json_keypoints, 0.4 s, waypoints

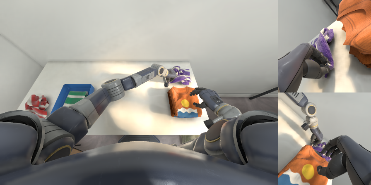R 305 -303 197, 34 7 -94, 92 20 34, 36, tips 15 21 124, 21 72 125, 4 72 125, -13 73 122, -28 75 109. L 546 -251 33, 16 -12 -98, -26 95 -16, 0, tips 15 -40 125, 24 -55 127, 4 -51 124, -13 -47 122, -28 -49 110. Base. Head 0 62. Camera 98 -2 665, 47 0 -88, 0 -100 0
{"right": {"points": [264.2, -311.7, 309.2, 278.9, -308.9, 186.9, 330.4, -297.9, 206.2], "thumb": [14.9, 21.0, 124.3], "index": [21.3, 72.0, 125.2], "middle": [3.8, 72.2, 125.3], "ring": [-12.5, 72.8, 121.6], "little": [-28.0, 75.0, 109.2]}, "left": {"points": [526.4, -237.0, 150.2, 543.4, -241.4, 31.0, 548.7, -260.4, 34.2], "thumb": [14.7, -40.1, 125.0], "index": [23.5, -54.7, 126.7], "middle": [4.3, -51.1, 124.3], "ring": [-12.7, -47.0, 121.8], "little": [-27.9, -48.9, 109.6]}, "base": [0.0, 0.0, 0.000], "head": [-0.001, 1.081]}

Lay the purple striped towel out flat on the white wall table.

{"right": {"points": [263.6, -311.2, 309.5, 278.5, -308.6, 187.2, 329.8, -297.6, 206.5], "thumb": [15.1, 21.1, 124.7], "index": [21.3, 71.5, 125.5], "middle": [3.8, 72.4, 125.2], "little": [-28.0, 75.4, 109.2]}, "left": {"points": [535.5, -128.8, 272.2, 559.7, -161.6, 158.9, 569.2, -177.1, 167.2], "thumb": [17.0, -60.6, 117.3], "index": [19.7, -39.8, 121.8], "middle": [4.2, -47.9, 122.7], "ring": [-12.6, -46.4, 121.9], "little": [-27.8, -48.8, 109.6]}, "base": [0.0, -0.1, 0.000]}
